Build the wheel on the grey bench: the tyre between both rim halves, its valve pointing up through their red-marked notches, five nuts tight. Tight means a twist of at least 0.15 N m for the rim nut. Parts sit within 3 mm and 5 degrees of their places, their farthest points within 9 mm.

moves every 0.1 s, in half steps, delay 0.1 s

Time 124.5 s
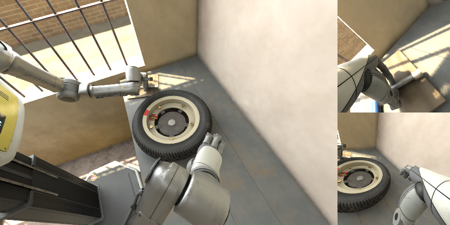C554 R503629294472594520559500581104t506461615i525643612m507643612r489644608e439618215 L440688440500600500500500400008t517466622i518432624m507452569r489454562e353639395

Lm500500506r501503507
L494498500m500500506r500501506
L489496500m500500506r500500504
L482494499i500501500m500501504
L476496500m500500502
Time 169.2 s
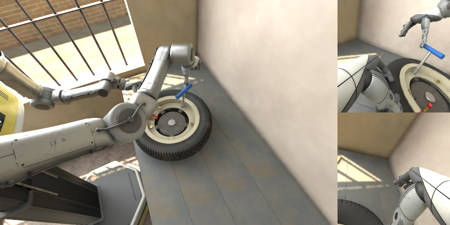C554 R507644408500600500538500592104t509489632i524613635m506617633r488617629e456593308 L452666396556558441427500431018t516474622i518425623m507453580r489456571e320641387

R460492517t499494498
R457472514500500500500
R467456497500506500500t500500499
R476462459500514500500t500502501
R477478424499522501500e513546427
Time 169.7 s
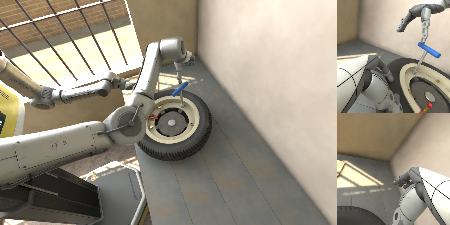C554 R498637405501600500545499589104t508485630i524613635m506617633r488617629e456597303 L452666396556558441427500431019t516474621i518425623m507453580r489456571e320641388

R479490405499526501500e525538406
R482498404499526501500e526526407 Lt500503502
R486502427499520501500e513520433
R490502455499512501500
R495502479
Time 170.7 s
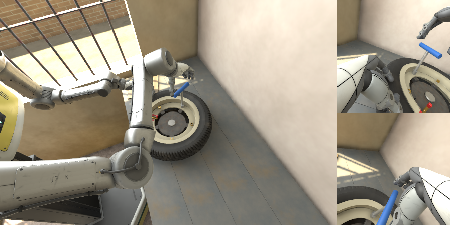C554 R494638387500600500563500577104t508486631i524613635m506617633r488617629e459606283 L452666396556558441427500431018t516474622i518425623m507453580r489456571e320641388

R499526499500512500500
R499524499
R500514497
hold
hold
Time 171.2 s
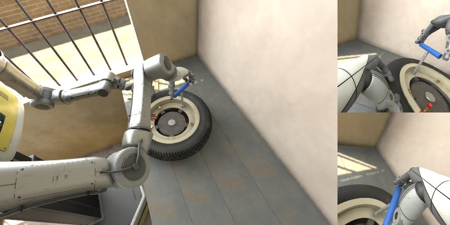C554 R494642387500600500566500575104t508486631i524613635m506617633r488617629e457609284 L452666396556558441427500431018t516473622i518425623m507453580r489456571e320641388

R500498500t500502501i500498501m500499501r501499501
Rt501505502i500494501m500495502r501496502
Rt501508502i500492500m500492502r500492502
Rt501510502i501496500m500490502r500490501
Rt501508501i501497500m500494501r500494500
Rt499497499i500499500m500499500r500495500
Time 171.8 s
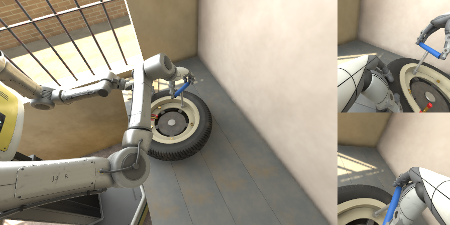C554 R494642387500600500566500575097t509494633i525605635m506609635r489607631e457609284 L452666396556558441427500431018t516473622i518425623m507453580r489456571e320641388

R500500497t499500500i500496501m500497500r500495500
Rt499508501i499493501m500495500
Rt500515502i499491501
Rt499513502
R497500497t500516503i500491499m500488500r500497500
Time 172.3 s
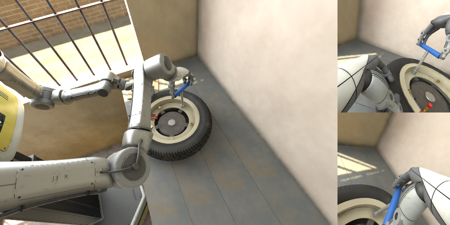C554 R494642387500600500566500575091t510496633i524596637m506610635r489602631e457609284 L452666396556558441427500431018t516473622i518425623m507453580r489456571e320641388

Rt499515503m500486500r500494500
R498500496t499515502r500494500
R498502496t499516502i500498500m500486500r500496500
Rt499516501
Rt499515501
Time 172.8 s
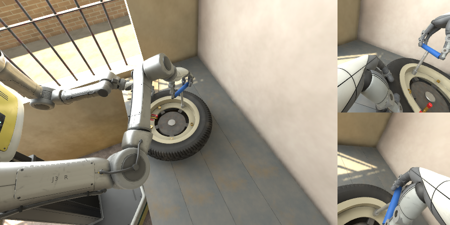C554 R494642386500600500566500575085t510497634i524587636m506610635r489595631e456609283 L452666396556558441427500431018t516473622i518425623m507453580r489456571e320641388

Rt499515501
Rt499514502m500486501
Rt499512502i500501500m500487501
R497498497t499509501i500503500m500488501
R499488499t499512501i500501500m500486500
R499472499t499514501i500499500m500485500
R499456499t499515501i500497500m500484500r500499500
R494448495500502500500t499516502
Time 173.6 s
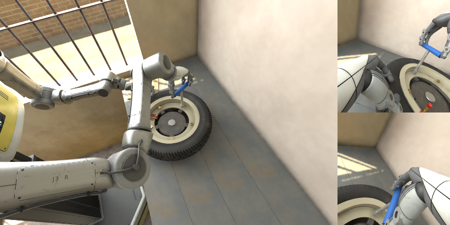C554 R494637386500600500566500575085t510497634i524587636m506610635r489595631e458608283 L452666396556558441427500431018t516474622i518425623m507453580r489456571e320641388

R472454480500506500500t498514502i500499500m500485501r500499500
R447466460500508500500t498512501i500501500m500486501
R430482446500510500500t498510501i500502500
R421494441499510499500t498513501i500501500m501484500e477536463
R417500440497510500500t498516501i500499500e474536463
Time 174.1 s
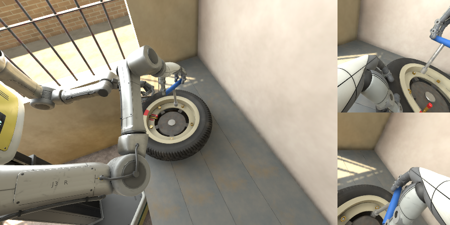C554 R482630378501600501571499570086t510496634i524588636m506609635r489594631e454614276 L452666396556558441427500431018t516473622i518425623m507453580r489456571e320641388

R415502438499510501500t498516501m500485500e469538466
R417502440499510501500t498516501e465538470
R418502441496510502500t498514501m500486500e466534474
R429510448496508502500t498511501i500502500m500487500
R442520457497508500500t498509501i500503500
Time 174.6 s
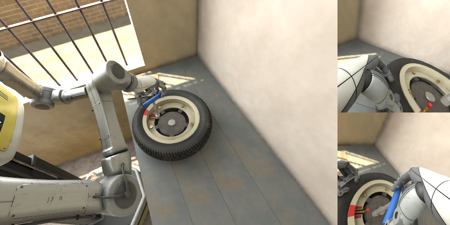C554 R458631361501600500578499563085t510497634i524587636m507609635r489594631e445624268 L452666396556558441427500431018t516473622i518425623m507453580r489456571e320641388

R466526474t498507501i500504500m500488500
R487526491t498506501
R497518497t498512502i500499500m500488501
Rt499518502i500496500m500487500
Rt499519502
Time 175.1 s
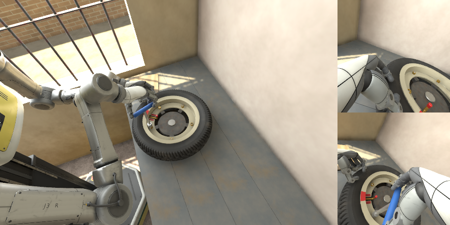C554 R453637357501600499579500561087t510496634i524589636m507609635r489594631e441627264 L452666396556558441427500431018t516473622i518425623m507453580r489456571e320641388

Rt499518502m500486500
Rt498516501
R500500497500494500500t498514501m500486500
R500504494501490499500t498513501i500501500
R500506494t498512501
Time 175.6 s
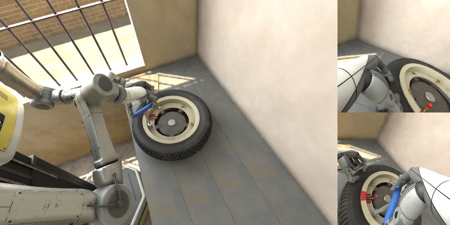C554 R453637357501600499577500564085t510497634i524587636m507609635r489594631e441627263 L452666396556558441427500431018t516473622i518425623m507453580r489456571e320641388

R500506497501498499500t498510501i500502500m500487500
Rt498509501i500502500
R501500499t498509501i500502500m500488500
R503500497500502500500t498510502
R500500494t499513502i500499500m500487501
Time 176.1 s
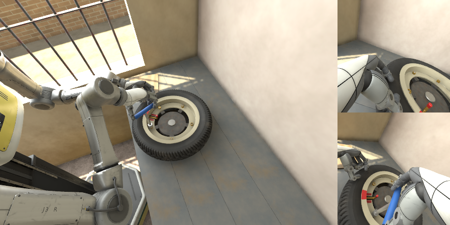C554 R454638357502600500576499564088t509495634i524589636m507608635r489594631e441627262 L452666396556559441427500431018t516473622i518425623m507453580r489456571e320641388

R494500497500504500500t499516502i500498500
R493500502500504500500t499518502i500497500
R497500506500504500500t499517502m499485500
R503500506500504500500t499516501
R507500498500504500500t499515501
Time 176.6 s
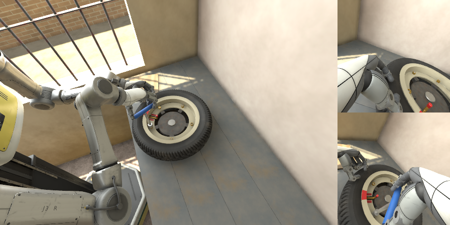C554 R453638357502600500578499562085t510497634i524587636m506610635r489594631e440628263 L452666396556558441427500431018t516473622i518425623m507453580r489456571e320641388

R508498491500504500500t499515501
R500496489501504499500t498513501i500501500m501486500
R491496495501504499500t498510501i500503500m501487500
R489498506500504500500t498507501i500504500m500488500
R492498514500504500500t498506501i500504500
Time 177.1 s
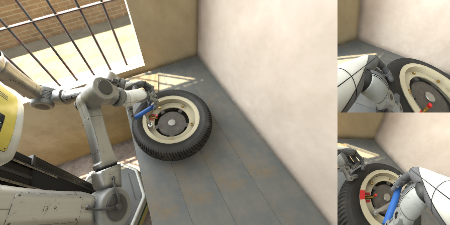C554 R453639356502600500581498559086t510497634i524588636m507610635r489594631e439629264 L452666396556559441427500431018t516473622i518425623m507453580r489456571e320641388

R505498507500504500500t498510501i500501500m500486500
R514498497t499517502i500496500e511494497
R508500491500502500500t499518502m500487500e508496494
R495504493t499518502e498502496
Rt499516502
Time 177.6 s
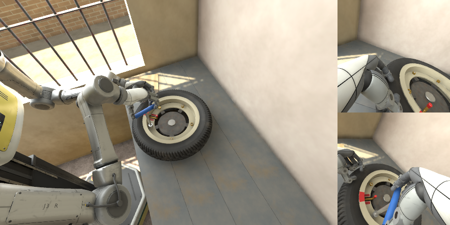C554 R454640357502600500582499557085t510496634i524587636m507609635r489594631e439628264 L452666396556559441427500431018t516473622i518425623m507453580r489456571e320641388

Rt498513502i500501500
Rt498510501i500503500m500487501
Rt498509501
R500500497t498515501i500499499m500486500
R500504497t499517502i500497500m500485500
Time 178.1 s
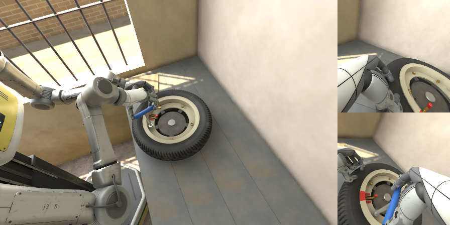C554 R454640357502600500582498557087t510496634i524588636m507609635r489594631e439628264 L452666396556558441427500431018t516473622i518425623m507453580r489456571e320641388

R499510499t499512501i500498500m500489500
R503508503t499503500i500501500m500496500
R507502504t500499500i500503500m500500501
R506498503t500499500i500503500m500501500r500501500
Rt500500501i500503500r500502500 Lt499504502
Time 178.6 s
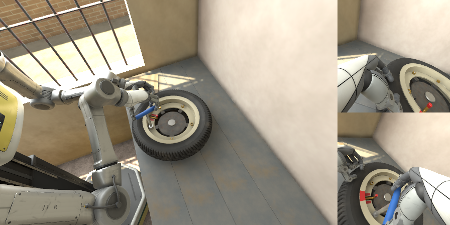C554 R455641358502600500582498557090t509494633i524589636m507610636r489594631e439629264 L452666396556559441427500431018t516473622i518425623m507453580r489456571e320641388

Rt500500501m500501499
R501500496t500498500i500504501m500503500r500504500
R511506483t499494498i500509500m500506498r500508500
R523510472t499489495i500515500m500509496r500514500
R538510491500500503500t499490495i500518499m500508495r500514499
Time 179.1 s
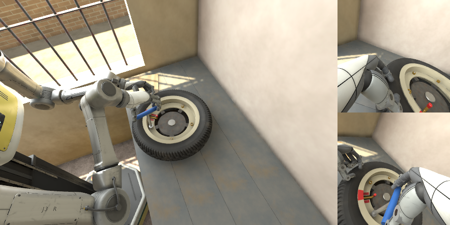C554 R457643355502600500582498557104t508487632i525600636m507617633r489604631e439629260 L452666396556558441427500431018t516473622i518425623m507453580r489456571e320641388

R543510518500498506500t499495497i500519496r500513498
R510506536502486504500t500500499i500511496m500501499e519486518
R472500545501476501500t500502501i500503498m500498501e515488522
R462498565501470499500t500503502m500497502
R475496586501468499500m500497502
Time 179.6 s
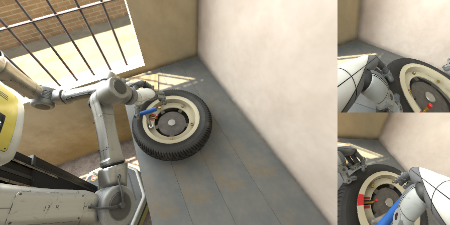C554 R458644366500600500573500569104t508483630i525617632m507620631r489617629e444625266 L452666396556559441427500431018t516473622i518425623m507453580r489456571e320641388

R510498583500468500500t500503501m500497502
R546498562501470501500t500503501
R563498517503470500500
R561498475503470500500
R533498441503468500500t500502500
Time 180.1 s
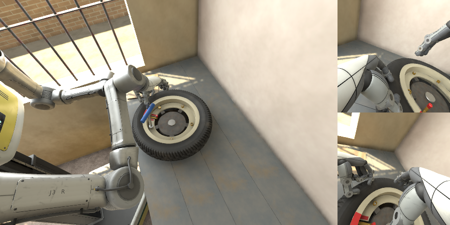C554 R468644377500600499549501587104t508486631i525617632m507617633r489617629e453616270 L452666396556558441427500431019t516474622i518425623m507453580r489456571e320641388

R497498421503470500500e523486410
R459498427501482501500
R433500449t500497499
R420500492
R426498533t500497499
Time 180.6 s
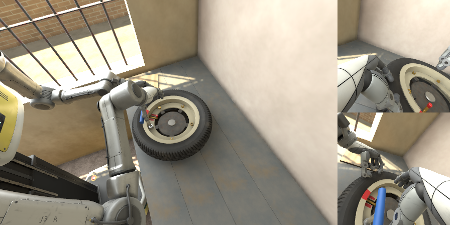C554 R454644365500600501536500593104t508486631i525617632m507617633r489617629e452619255 L452666396556559441427500431018t516473622i518425623m507453580r489456571e320641388

R456500565t500497499
R495500579
R537500566
R568498541
R579498497t500501501 Lt499504501
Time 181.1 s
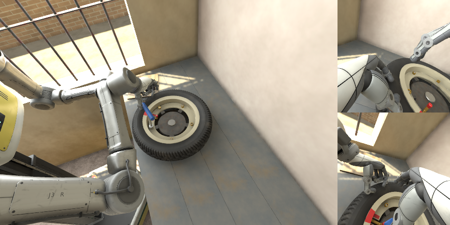C554 R461644380499600499536501593104t508484630i525617632m507617633r489617629e453616272 L452666396556558441427500431018t516474622i518425623m507453580r489456571e320641388

R570498456
R538498426t500502501
R499498415
R456498432e488514440
R428498463e480518471
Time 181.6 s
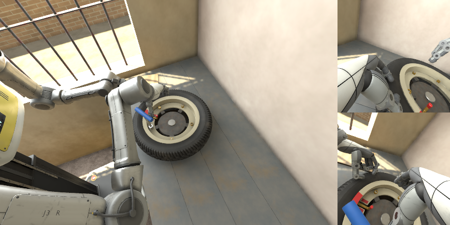C554 R462644363500600501537500593104t508487631i525617632m507617633r489617629e454616255 L452666396556559441427500431018t516473621i518425623m507453580r489456571e320641388

R420500507t500498499
R433500547
R468500573 Lt499504502
R507500580
R546498559
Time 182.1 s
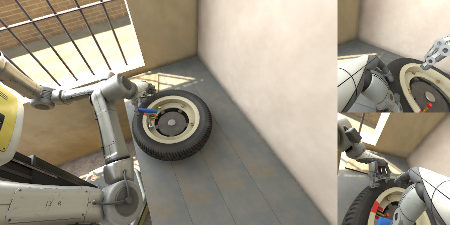C554 R452644376499600500536501593104t508484630i525617632m507617633r489617629e451619268 L452666396556558441427500431018t516473622i518425623m507453580r489456571e320641388

R572498528
R577498484
R564498445t500501500
R527498421
R485498418
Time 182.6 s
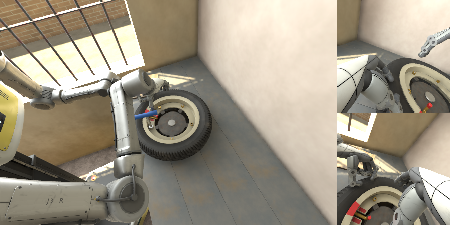C554 R467644368499600500536500593104t508487631i525617632m507617633r489617629e456615261 L452666396556559441427500431019t516474622i518425623m507453580r489456571e320641388

R447498443
R423500475
R423500519 Lt500503502
R440500556t500498500e488508563
R478500577
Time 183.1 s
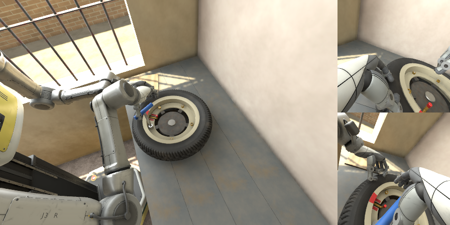C554 R451644369500600500536500593104t508485630i525617632m507617633r489617629e450620261 L452666395556559441427500431018t516473622i518425623m507453580r489456571e320641388

R517500579
R536498555
R541498527
R526498507t500502500
hold
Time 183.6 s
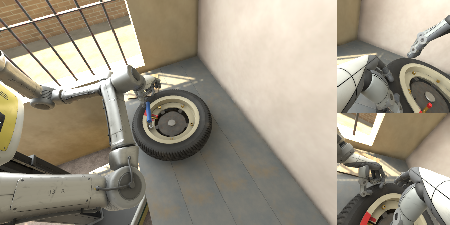C554 R458644381499600499536501593104t508484630i525617632m507617633r489617629e453616272 L452666396556559441427500431018t516474622i518425623m507453580r489456571e320641388

R501498499
hold
R506498497
R529498489
R553500475
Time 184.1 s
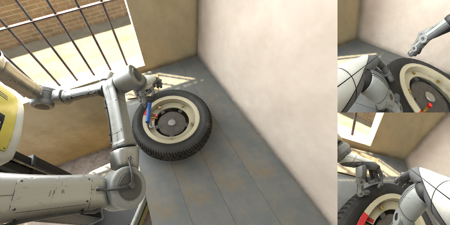C554 R461644381499600500536500593104t508486630i525617632m507617633r489617629e454615271 L452666396556558441427500431018t516473622i518425623m507453580r489456571e320641388

R551500454t500500501 Lt499504502
R536498443
R517498458
R506500481
Rt499492497
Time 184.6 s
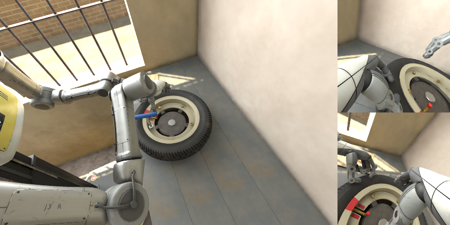C554 R469644372499600501537500593104t509493633i525617632m507617633r489617629e456614262 L452666396556558441427500431018t516473622i518425623m507453580r489456571e320641388

Rt499490496
Rt499489496
R500498489t498488496
R499498483t498487495
R499498483t498486495
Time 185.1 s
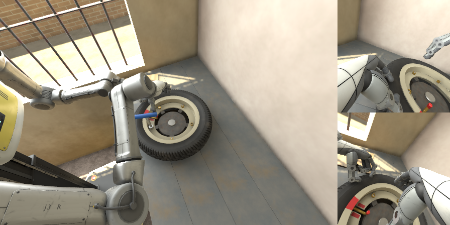C554 R469644370499600501537500593104t509491632i525617632m507617633r489617629e456615261 L452666396556558441427500431019t516474622i518425623m507453580r489456571e320641388

Rt498485494
R501498493t498484494
Rt498483494
hold
R500498497t498484494
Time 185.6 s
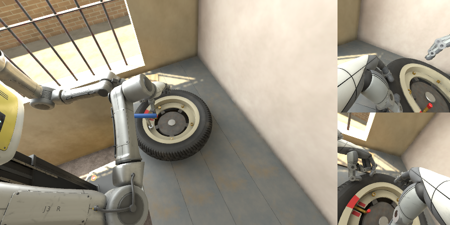C554 R469644370499600501537500593104t509489632i525617632m507617633r489617629e456615260 L452666396556558441427500431019t516474622i518425623m507453580r489456571e320641388

R496496519 Lt500503501
R492490541499496499500
R478474542499480499500
R464464527500460500500t500501500
R462464503500440500500t501508504
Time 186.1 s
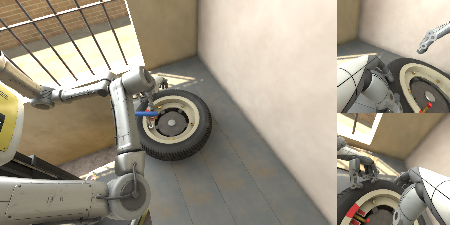C554 R464639378500600500517500599104t507477627i525617632m507617633r489617629e459611268 L452666396556558441427500431018t516474622i518425623m507453580r489456571e320641388

R467470483500424500500t501509504
R477482466500414503500t501507503
R485492454500410503500
R488496448500408503500
R489498447500408503500e527452506
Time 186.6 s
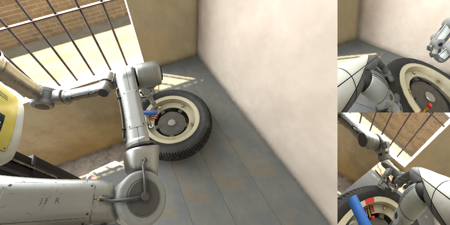C554 R459636369501600500446500584104t508486631i525617632m507617633r489617629e472593262 L452666396556559441427500431018t516473621i518425623m507453580r489456571e320641388

R488498448500408503500
R488498448499410501500
R488498451499412501500
R488498457499422501500
R493498469497446500500 Lt500502502
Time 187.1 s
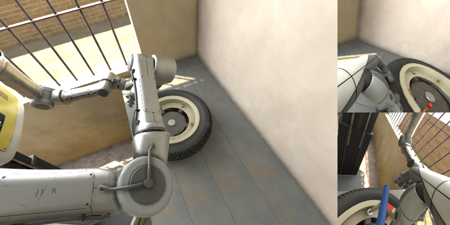C554 R456636355500600501401500513104t508486631i525617632m507617633r489617629e475585268 L452666396556559441427500431018t516474621i518425623m507453580r489456571e320641388

R495500482497472500500
hold
R497500497499498501500
hold
hold
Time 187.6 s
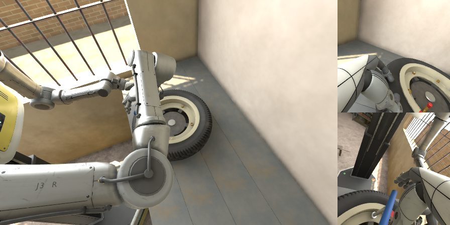C554 R455636354499600500400499506104t508486631i525617632m507617633r489617629e475584270 L452666396556559441427500431018t516473622i518425623m507453580r489456571e320641388

R501510499500498500500
R504522498
R501526499 Lt500503502
R499522499
R499512499 Lt499503502
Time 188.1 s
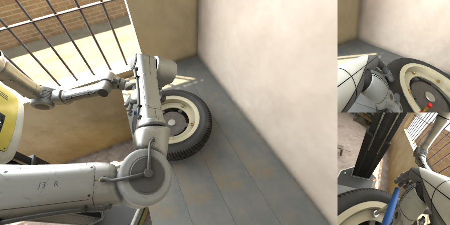C554 R456641354499600500400499505104t508486631i525617632m507617633r489617629e474587270 L452666396556559441427500431018t516473622i518425623m507453580r489456571e320641388

hold
hold
Rt500503502i500497502m500497502r500496502
R501500499t501507503i500494503m500493502r500493502
Rt501510503i500491503m500490502r500490502 Lt499504502
R499500499t502511501i500490501m500490500r500489500
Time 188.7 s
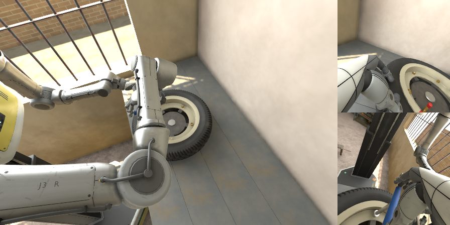C554 R456642354499600500400499505104t509490633i525612635m507612635r489612631e474587270 L452666396556559441427500431018t516473622i518425623m507453580r489456571e320641388

Rt501506500i500494500m499500500r500495500
Rt499494498i500496499m500501500r500496500
Rt500504501i500499500m500497500
Rt500512502i500496501m500494500
Rt501521503i500492502m500492501r500498500
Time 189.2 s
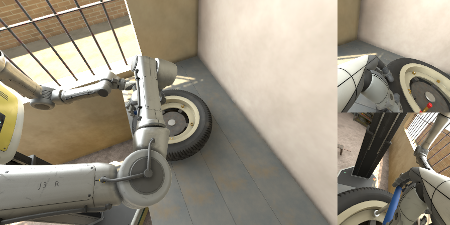C554 R456642354499600500400499505096t509494633i524603635m506609635r489602631e474587270 L452666396556559441427500431018t516473622i518425623m507453580r489456571e320641388

Rt500520502i500492502m500491501
Rt500517502i500495501m500489501
R500500497t499515501
R501500499t499515501
R501502499t499515501
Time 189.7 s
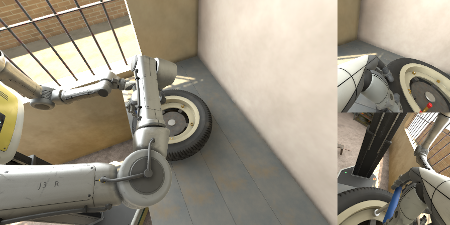C554 R456642353500600500400500505088t510499634i524594637m506611635r489601631e474587270 L452666396556559441427500431018t516473622i518425623m507453580r489456571e320641388

R501502499t499514501m500487501
R501502499t499514501
R501502499t499514501
Rt499514501
Rt498514501
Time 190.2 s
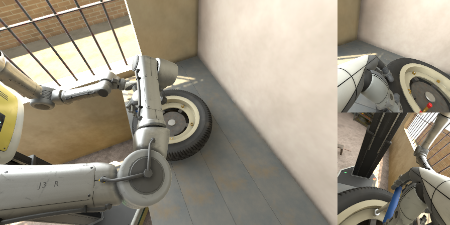C554 R457642354499600500400499505088t510499634i524594637m506612635r489601631e474587270 L452666396556558441427500431018t516473622i518425623m507453580r489456571e320641388

Rt498514501
Rt498514501
R501494499t498514501
R501480499t498514501
R499466499499502499500t498514501
R499454499499506499500t498513501 Lt499504501
R517452499500516500500t497513501m501486501
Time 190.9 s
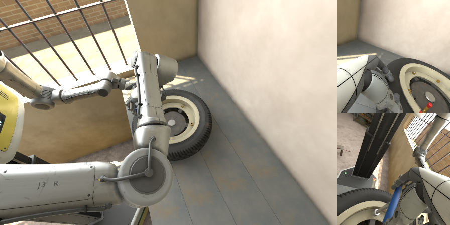C554 R457636354500600500400500507088t510499634i524594637m506612635r489601631e476584270 L452666396556558441427500431018t516473622i518425623m507453580r489456571e320641388

R548460498501530501500t497513501
R575474498501540501500t497514501
R591488499500544500500t497514501
R596496499500544500500t497514501e506486481 Lt499504502
R599500499501546499500t497514501e506488484
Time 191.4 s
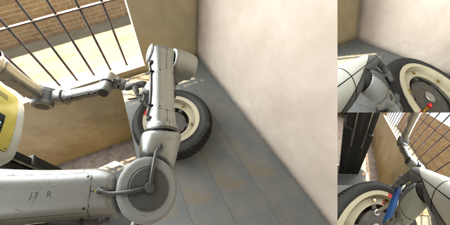C554 R477630354499600500409499541088t510499634i524594637m507612635r489601631e478580264 L452666396556559441427500431018t516474621i518425623m507453580r489456571e320641388

R599500499501546499500t497514501e505490488
R598500498501544499500t497514501e504492496
R591504499501542499500t497514501e501494501
R576514500501536499500t497513501e499500507
R550522499501524499500t497513501e498506509 L498508496
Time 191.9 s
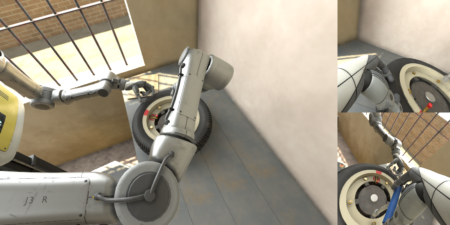C554 R504633354498600501434498575088t510499634i524594637m507612635r489601631e479578263 L452666396556559441427500431018t516474622i518425623m507453580r489456571e320641388

R521526501t497514501
R503520500t497514500
Rt497514500
R497500500t497514501
Rt497514501
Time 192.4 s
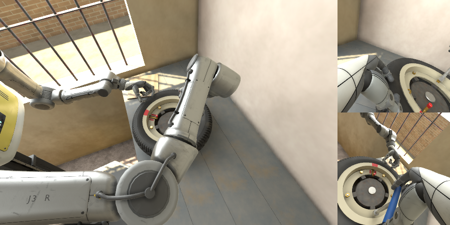C554 R505637354499600501436498577088t510499634i524594637m507612635r489601631e478580263 L452666396556559441427500431018t516473622i518425623m507453580r489456571e320641388

Rt497514501
R497498500501498499500t497514501
R496502502501494496500t497514501
R497506503t497514501
R499506501t497514501
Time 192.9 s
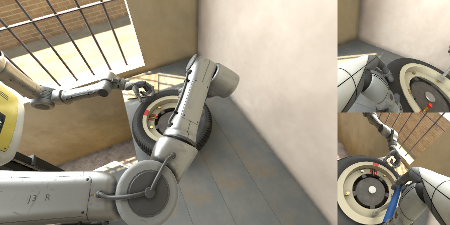C554 R505638354501600501434499575088t510499634i524594637m507612635r489601631e478581264 L452666396556559441427500431018t516473622i518425623m507453580r489456571e320641388

R497504500t497513501
R496502502500498500500t497513501 Lt499503502
R499498501500500500500t497514501
R503496500t497514501
R503496497500504500500t497514501
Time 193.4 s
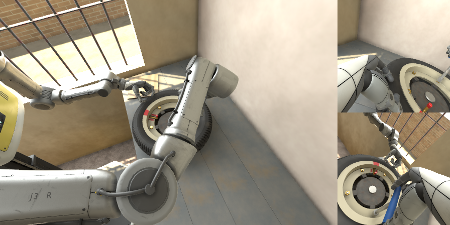C554 R505639355500600501434499575088t510499634i524594637m507611635r489601631e477581265 L452666396556559441427500431018t516473622i518425623m507453580r489456571e320641388

R498496493500504500500t497514501
R493498493501504499500t497514501
R490498499501504499500t497513501
R494498503500504500500t497513501
R503498508500504500500t497513501
